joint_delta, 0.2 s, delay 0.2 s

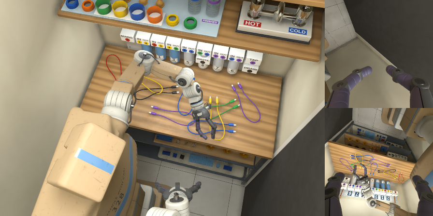R joints 119 12 -81 100 -65 32 5, 297 37 536, -10 48 -87, -98 -21 0, 126, tips 0 -74 146, 0 74 147. L joints -4 67 -8 102 -45 16 -101, 387 341 263, 47 -66 -58, 75 -4 66, 26, tips 0 22 146, 0 -21 147. Torso joints 753. Base. Camera 349 -172 1622, -14 41 -90, 98 20 -6

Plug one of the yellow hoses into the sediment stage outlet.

R500500500501500500501500t500500500 L312344802493521435225499t500500500i500500500 B500500500
